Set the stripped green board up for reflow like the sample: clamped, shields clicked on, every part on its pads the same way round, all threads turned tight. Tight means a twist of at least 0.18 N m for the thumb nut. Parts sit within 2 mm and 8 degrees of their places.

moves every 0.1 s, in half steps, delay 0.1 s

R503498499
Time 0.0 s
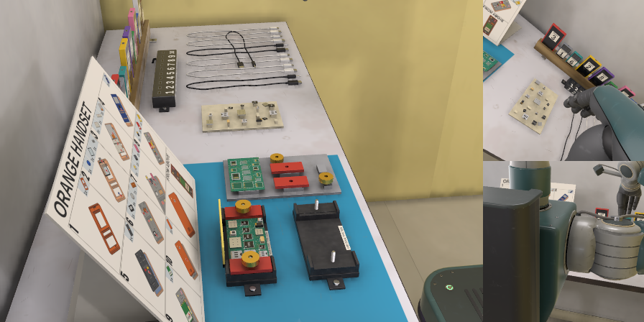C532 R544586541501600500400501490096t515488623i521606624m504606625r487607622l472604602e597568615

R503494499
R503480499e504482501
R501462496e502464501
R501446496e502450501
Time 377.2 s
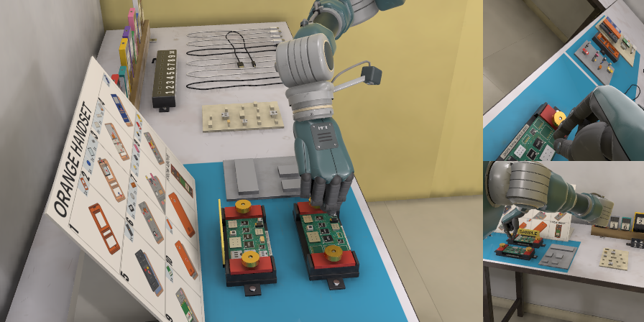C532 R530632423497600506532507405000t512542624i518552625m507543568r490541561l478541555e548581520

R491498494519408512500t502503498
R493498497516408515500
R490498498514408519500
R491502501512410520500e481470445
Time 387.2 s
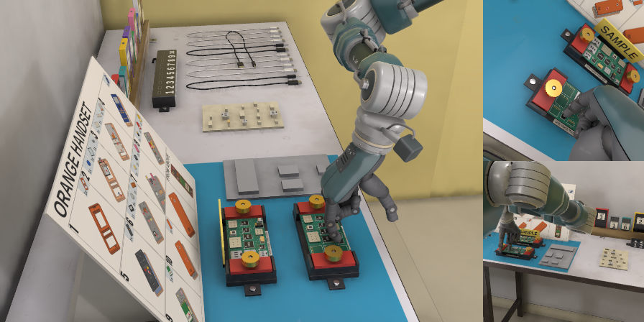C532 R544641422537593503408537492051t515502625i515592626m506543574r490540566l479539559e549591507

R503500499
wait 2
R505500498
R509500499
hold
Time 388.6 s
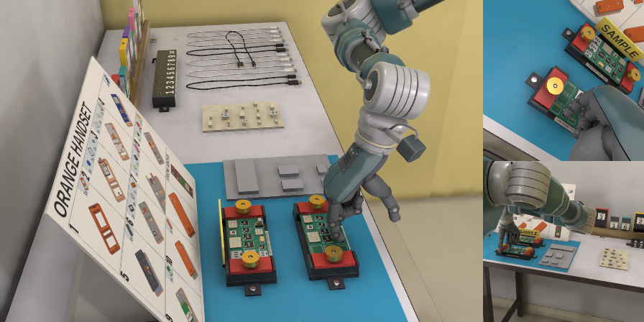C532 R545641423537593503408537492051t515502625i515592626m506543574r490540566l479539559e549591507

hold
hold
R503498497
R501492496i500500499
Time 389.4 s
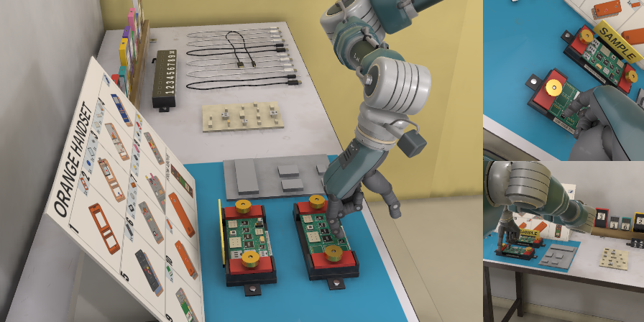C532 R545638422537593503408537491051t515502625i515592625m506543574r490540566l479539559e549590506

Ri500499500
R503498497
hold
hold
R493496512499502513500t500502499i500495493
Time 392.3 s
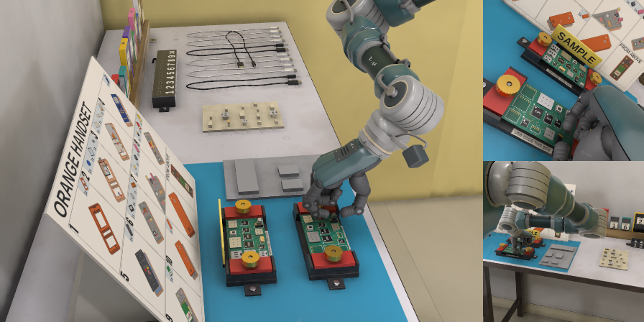C532 R535647434500600500400500496007t517531606i518563608m506543574r490540566l478539560e553591518

R502518501
hold
hold
hold
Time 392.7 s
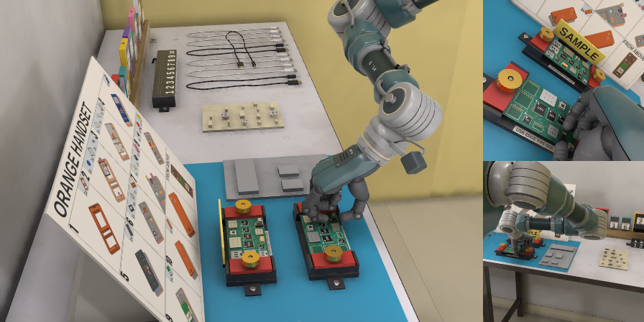C532 R535649435500600500400500496007t517531606i518563608m506543574r490540566l478539560e554592519

Rt500505500i500495500
hold
hold
Ri501495500
Rt500498499i500498499r500500499l501500499
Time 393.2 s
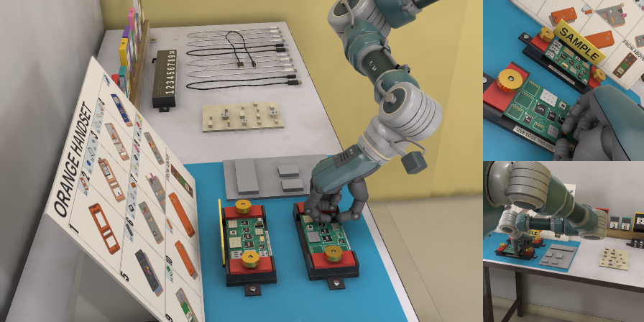C532 R535649435500600500400500496002t517535606i518559608m506543574r490540566l478539560e554592519

Rm500500498r500501498l501500498
Ri500500499
R502500501t500502500i500498500m500500497r500501498l500500498
R501498503
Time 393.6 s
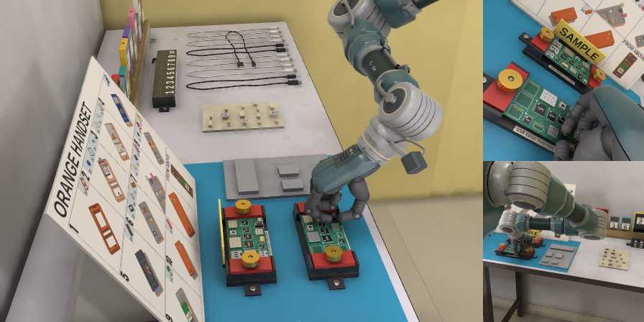C532 R535649435500600500400500496003t517533605i518558607m507543572r490541564l479539558e554592519

hold
Rr500500499
hold
hold
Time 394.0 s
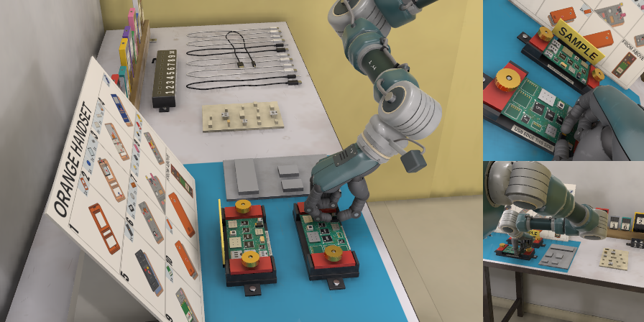C532 R534649435500600500400500496002t517534606i518557608m507543571r490541563l479539557e554592519

hold
R501502498i500499499
Rt500501500
Rt500499500i500501500
Rt500498500i500501500
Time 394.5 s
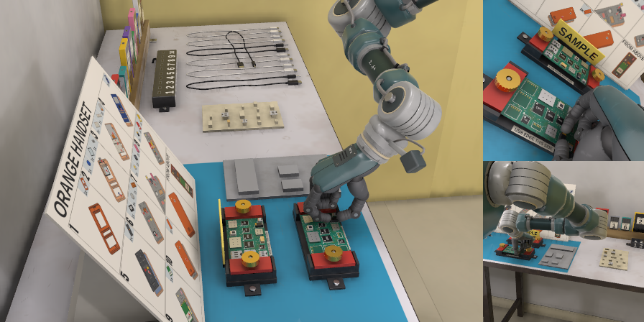C532 R534649435500600500400500496002t517534606i518558608m507543571r490541563l479539557e554592519

Rt500497500i500502500
Ri500502500
R503498497t500499500i499503500m500500501r500500501l500500501
R503490497t500501500m500500502r500500502l500500502
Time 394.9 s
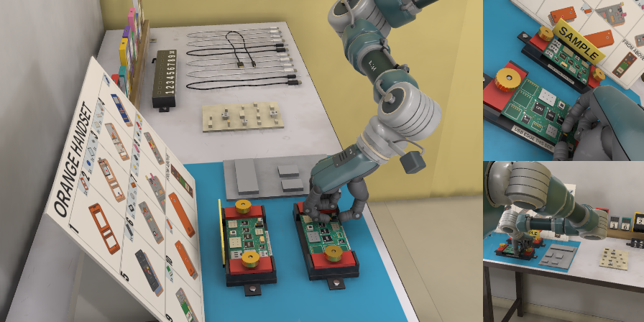C532 R534650435500600500400500496006t517531606i518560608m507543571r490541563l479539557e554592519

R503484499t500502500i500501500
R503480499m500500502r500500502
R502482501m500500502l501500501
R501488498
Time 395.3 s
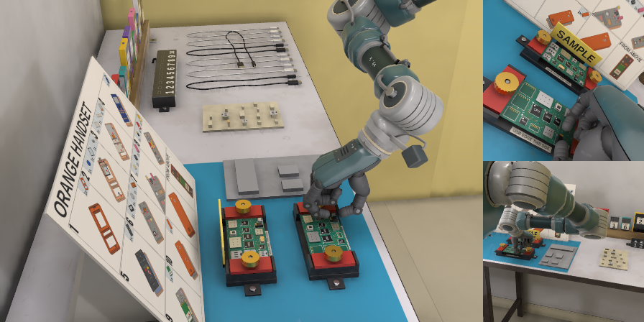C532 R535647435500600500400500496005t517532606i518561608m507543573r490541565l478539559e554592519

hold
hold
hold
R500476504e493482508
R493456519t500501500i500498499
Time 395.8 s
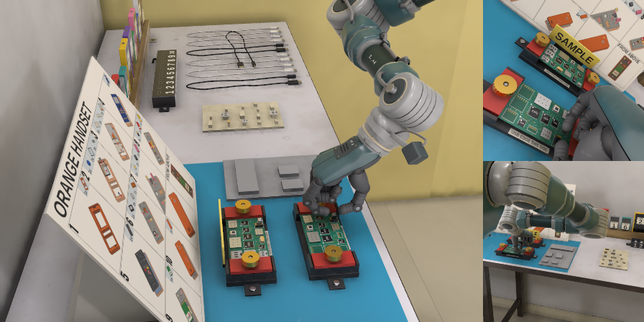C532 R534646435500600500400500496005t517533606i518561608m507543574r490541566l479539559e554591519

R472456554m500500499
R455474592500502500500i500499500m499500500
R442488619i500499499e542446611
R438494628500502500500t500501499m500500499r500500498l500500499e551440611
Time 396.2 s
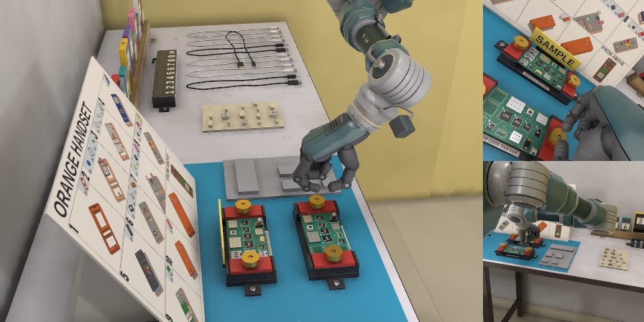C532 R529639445500600500400500496004t517533606i518560608m506543573r490541566l479539559e555584530

R435498631502502501500t500501500i500500501m500500501r500499501l500500501e559442601
R435498631501504503500i500500501l500500501e564446588
R433498630l500500501e563450575
R435498631500502500500e559454562
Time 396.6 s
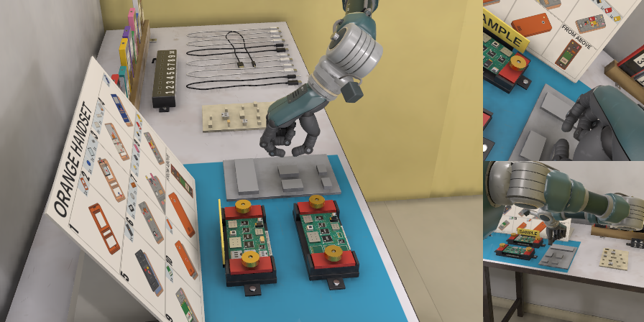C532 R516638471499600500400499498002t517534606i518560608m506543574r490540566l479539560e566573550

R435498631500502500500e555458552
R435498631500504500500e547464540
R436498629e538470530
R436500628e530476523
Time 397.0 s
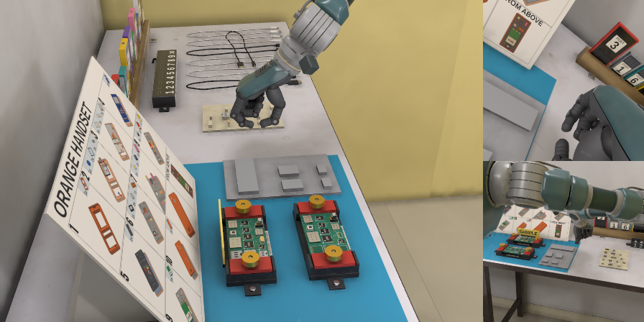C532 R502638498500600500400500500002t517534606i518560608m506543574r490540566l479539560e577564561

R441512616499502502500e515490510
R452526599501504503500e504502501
R473540558e495508496
R492546520
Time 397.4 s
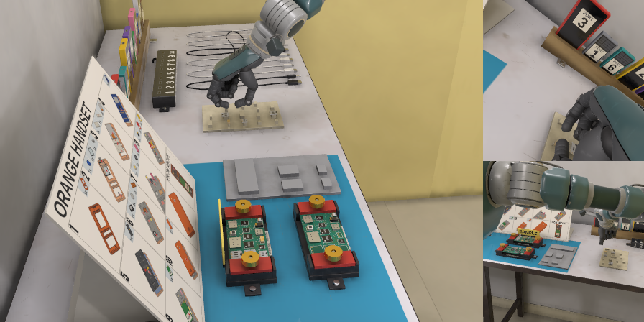C532 R490641522500600499400500502002t517534606i518560608m506543574r490540566l479539560e581562563

R501532498
R503512497500500500500
hold
hold
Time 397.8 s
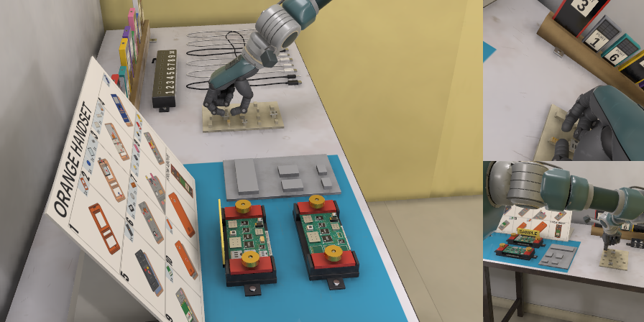C532 R489647525499600500400499502002t517534606i518560608m506543574r490540566l479539560e579564562

hold
R503508499
R503518499
R503522499
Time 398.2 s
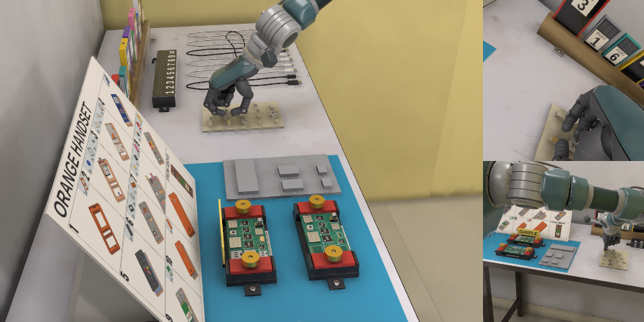C532 R489648525499600500400499502002t517534606i518560608m506543574r490540566l479539560e579564562

R503518499
R501510496
hold
hold
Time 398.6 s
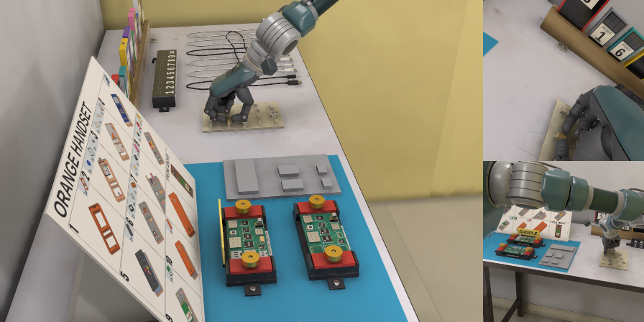C532 R489652525499600500400499502002t517534606i518560608m506543574r490540566l479539560e579566561

hold
R504498501
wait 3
Rt500502500i500497500
Rt500504500i500495500
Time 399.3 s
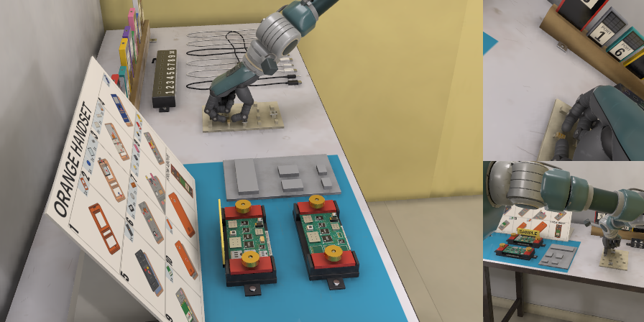C532 R489652525499600500400499502002t517534606i518560608m506543574r490540566l479539560e579565561

Ri500495500
Rt500503500i501494499
Ri501495499
Rt500497500i500499499
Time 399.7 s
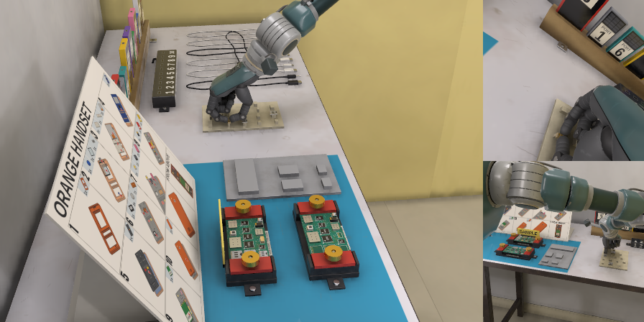C532 R489652525499600500400499502000t517538607i519555609m506543574r490540566l479539560e579565561

Rt500499499i500499499m500501499r500501498l500500499
Rm500500498l500500498
R503496499t500502499i500497499m500500497r500500497l500500498
R503490499r500500498l500501498
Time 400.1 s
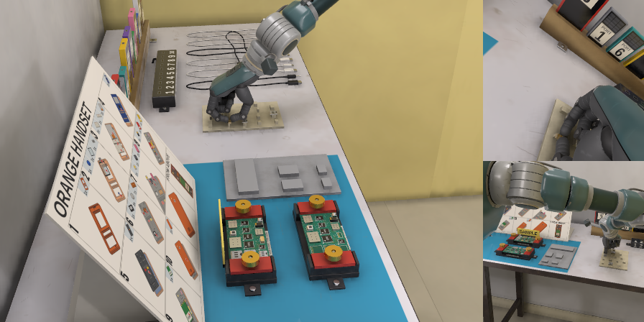C532 R489652525499600500400499502000t517537606i519554608m506543573r490541565l478539559e579565561

R503484499t500501500i500499500m500500502r500500502l500500501
R501486496t500502499i500499499m500500501r500500501l501500501
Rm500501500r499500500l501500500
Rm500501498r500500498
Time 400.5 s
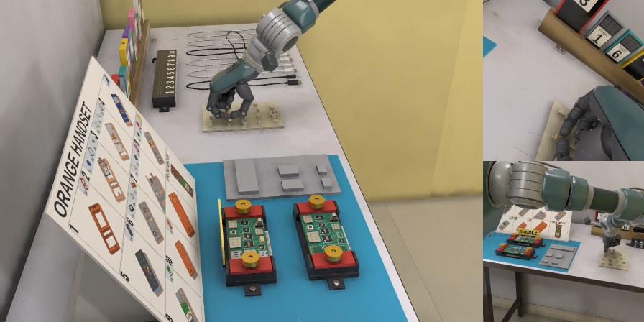C532 R489650525499600500400499502000t517536606i519553608m506543573r490540565l479539559e579565562

Rl500500498
hold
R503486499m500500499
R503462499
R510444485500486500500
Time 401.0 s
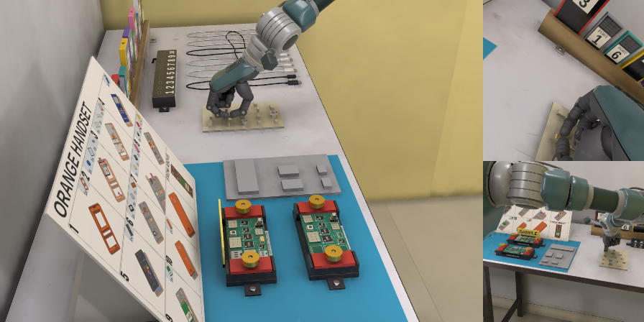C532 R489648525499600500400499502000t517537606i519554608m506544571r490540563l479539557e579564562

R524442456500460500500
R537456424502434501500
R547478404502418501500
R550494397500410500500
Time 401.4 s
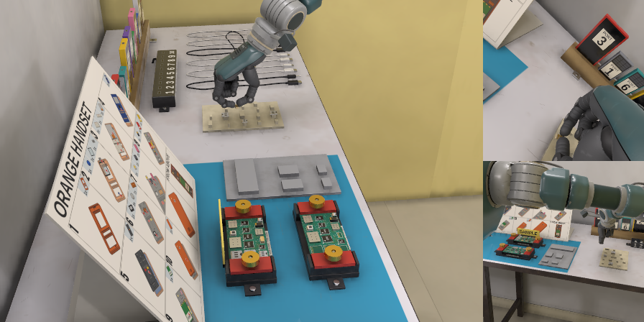C532 R494638515499600500404499471000t517537606i519554608m506544570r490540563l479539557e582560564

R548500396500408500500
R548500396500406500500
R551500393500406500500e457512472
R552498391500404500500
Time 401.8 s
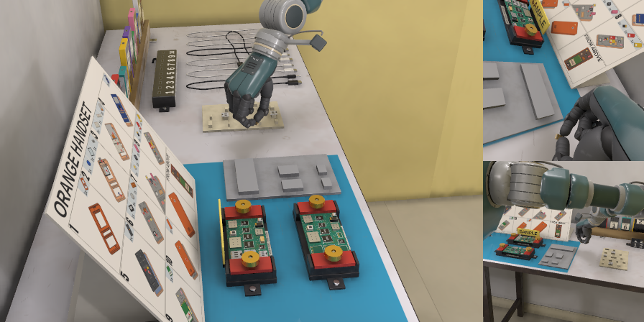C532 R503638495499600500440500420000t517537606i519554608m506544570r490540563l479539557e578560562

R552498391500404500500
R552500391500404500500
R552500391500404500500
R551500393500404500500e424524420
